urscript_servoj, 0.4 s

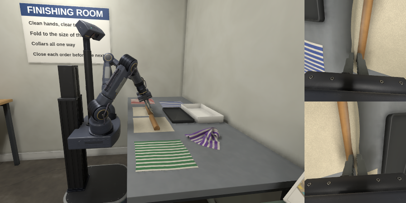R joints -30 40 26 101 -57 60 -5, 411 79 56, 38 -1 -93, 93 0 38, 8. L joints 1 3 4 124 -36 35 -65, 411 240 56, 38 0 -93, -93 0 -38, 8. Torso joints 370. Base. Camera 246 -1209 401, 14 96 -22, 99 -14 1
servoj([-0.5321, 0.6924, 0.4553, 1.7697, -0.9894, 1.0387, -0.0812]) # right
rq_move(237) # right
servoj([0.0178, 0.0564, 0.0673, 2.1695, -0.6201, 0.6167, -1.1310]) # left
rq_move(237) # left
set_torso([0.370])
set_base([0.000, 0.000, 0.0000])

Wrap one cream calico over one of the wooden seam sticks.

servoj([-0.6026, 0.6732, 0.4095, 1.8746, -1.1158, 0.9777, 0.0821]) # right
servoj([0.0223, 0.0045, 0.0503, 2.2938, -0.7814, 0.4617, -0.9855]) # left
